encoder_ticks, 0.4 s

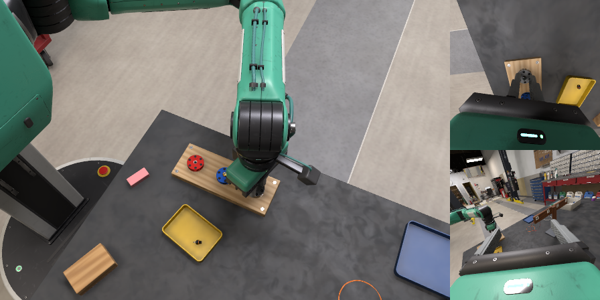R joints 39 40 -9 110 -82 60 -24, 624 -208 282, 46 88 -10, 88 -47 -6, 110. L joints 76 49 -77 112 82 -95 -129, 538 225 39, 0 0 -100, -18 -98 0, 20. Torso joints 520. Camera 671 -44 701, -30 40 -87, 84 54 -4
2490,2499,1944,3297,1110,2727,1776,110,2917,2604,1166,3318,2984,964,581,20,520

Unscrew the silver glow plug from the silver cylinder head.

2490,2499,1944,3297,1110,2727,1776,110,2917,2607,1165,3320,2982,970,427,20,520
